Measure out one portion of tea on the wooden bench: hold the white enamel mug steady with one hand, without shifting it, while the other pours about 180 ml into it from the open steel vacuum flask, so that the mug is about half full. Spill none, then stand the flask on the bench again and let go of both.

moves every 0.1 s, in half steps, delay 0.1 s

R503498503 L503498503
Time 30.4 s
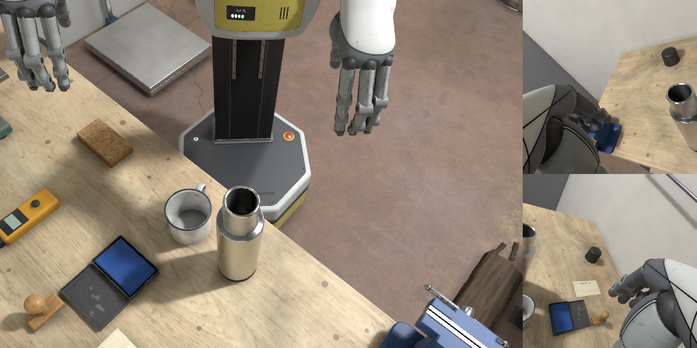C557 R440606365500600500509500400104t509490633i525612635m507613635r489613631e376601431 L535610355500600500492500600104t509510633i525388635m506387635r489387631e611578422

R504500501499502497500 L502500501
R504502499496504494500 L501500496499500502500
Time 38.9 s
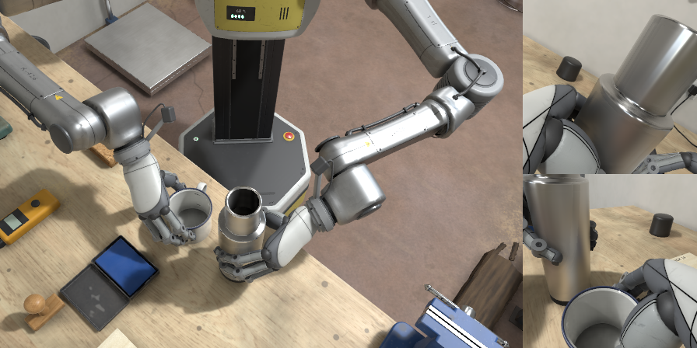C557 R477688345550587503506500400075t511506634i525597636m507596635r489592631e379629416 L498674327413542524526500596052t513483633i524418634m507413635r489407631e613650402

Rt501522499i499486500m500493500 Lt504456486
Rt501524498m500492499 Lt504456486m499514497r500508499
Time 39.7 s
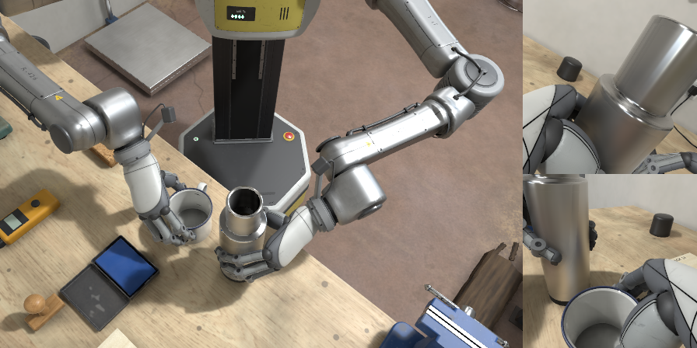C557 R477688345550587503506501400074t511506634i525597636m507596635r489592631e379629416 L498673327412542524526500596052t513483633i524418634m506414635r489408631e614650402

Rt500518499 L503444505t503455486
Rt500518499 L504422508498498499500t503455486
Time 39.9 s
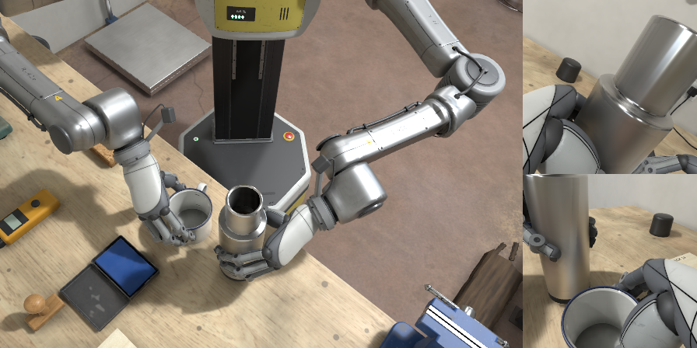C557 R477688345550587503506501400074t511506634i525597636m507596635r489592631e379629416 L498671327412542524526500596052t513483633i524418634m506414635r489408631e614649402

Rt500518499 L504414508497494497500t503455486
Rt500518499 L501430509491492489500t503455486r500508499e501442496
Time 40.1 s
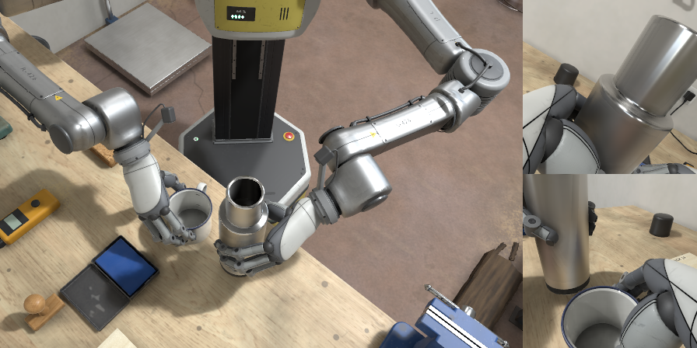C557 R477688345550587503506501400074t511506634i525597636m507596635r489592631e378629416 L499664328412542523526500597052t513483633i524418634m506414635r489408631e614645402

Rt500517499i499490500 L501460511483492480500t503455486e503452499
Rt500517499 L501484511479492474500t502455486e501474498
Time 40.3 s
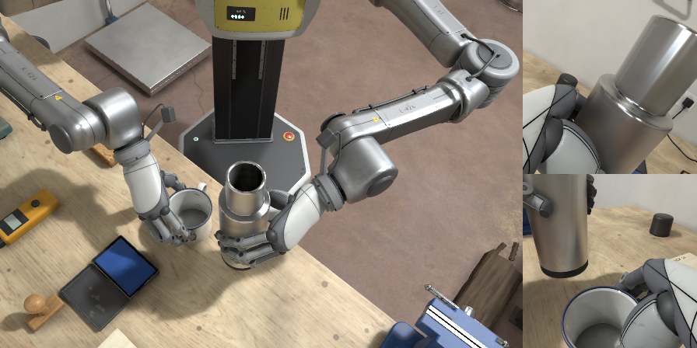C557 R477688345550587503506501400074t511506634i525597636m507596635r489592631e378629416 L499657328413545520523502597052t513483633i524418634m506414635r489408631e615639402

Rt500517499m500495499 L501496509478492472500t502455486i499524495
Rt500516499i499491500 L501506509478494472500t502455486
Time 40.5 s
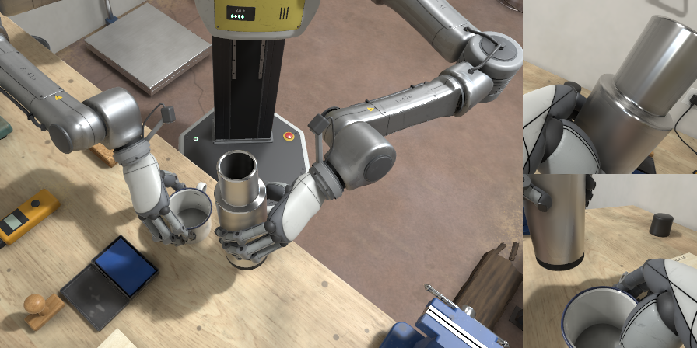C557 R477688345550587503506500400074t511506634i525597636m507596635r489592631e379629416 L499655328417554514520507598052t513483633i524418634m506414635r489408631e616637403

Rt500515500 L501510509478496472500t502455486
Rt500514500i499492500m500496500 L502514507480496470500t502455486
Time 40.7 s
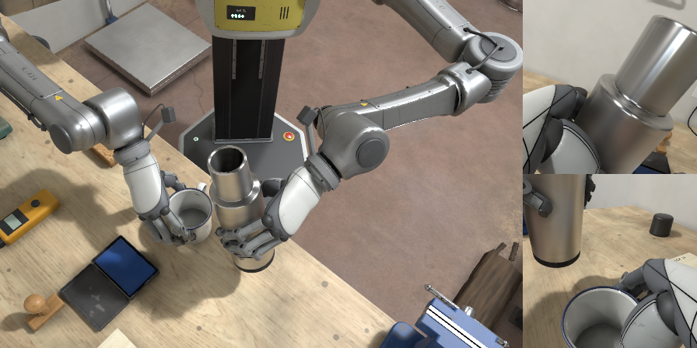C557 R477688345550587503506500400075t511506634i525597635m507596635r489592631e379629416 L499657328422563507519512597052t513484633i525418634m506414635r489408631e615637402

Rt500512500i499493500 L501520509480496470500t502455486
Rt500512500 L501526509478498470500t502455486
